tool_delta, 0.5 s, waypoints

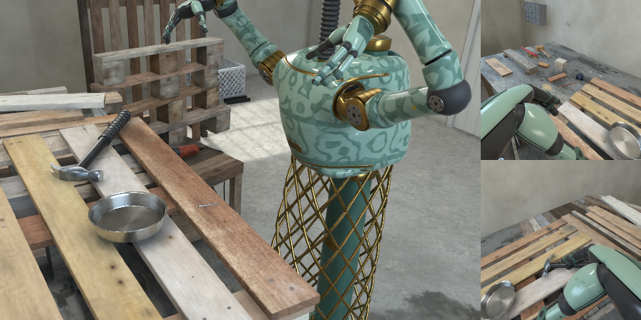R -120 225 1126, -5 62 -79, -93 27 27, 81, tips 13 -10 103, 18 89 104, 3 90 105. L 132 211 804, -74 66 12, -1 -19 98, 79, tips 13 10 103, 16 -89 104, 3 -73 104. Camera 674, 1 44 90, 100 -3 0

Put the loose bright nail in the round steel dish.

R500500500500500500500 L500500500500500500482t500500500i498500500m502538460
